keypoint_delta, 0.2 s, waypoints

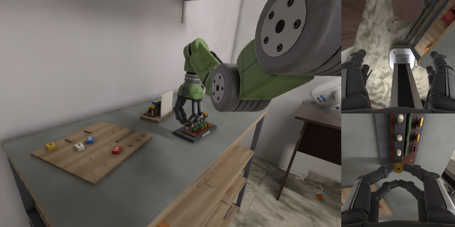R 75 282 633, -7 99 -10, 80 0 -60, 15, tips 19 -14 145, 18 16 146, -18 6 142, -18 -5 141. L -255 166 66, 0 100 0, 16 0 99, 126, tips 18 74 147, 18 -74 147, -18 -74 147, -18 74 147. Base. Camera 357, 2 37 93, 100 -6 0

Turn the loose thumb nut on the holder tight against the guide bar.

R499499501511500509472500513t500518492i500472486m500485492r500515492 L500500499500500501500500501 B500500501
